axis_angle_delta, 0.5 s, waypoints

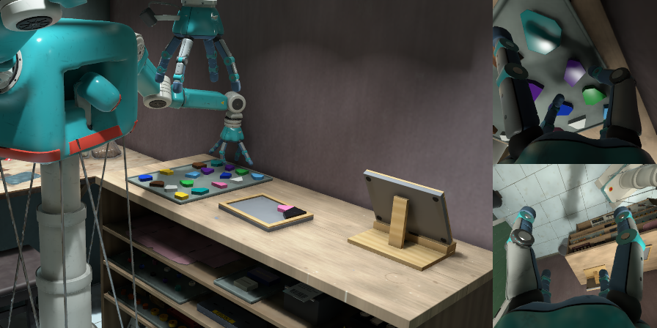R 522 -294 504, 0 0 -100, 0 100 0, 126, tips 0 -73 123, 72 0 123, 0 72 123, -72 0 123. L 168 757 46, -2 1 -100, 27 96 0, 54, tips 0 34 124, 93 0 111, 0 -34 123, -91 0 113. Base. Camera 985 -1274 676, -33 90 -28, 93 36 5

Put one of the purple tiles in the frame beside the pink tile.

right position: 0.0 0.0 0.0
left position: -0.3 0.3 -0.2; rotation: 0.31 0.75 0.59 1.0; gripper: 5.5; index: 0.3 0.0 -0.3; middle: 0.0 -0.1 0.0; ring: -0.3 0.0 -0.3
base: 0.0 0.0 0.0
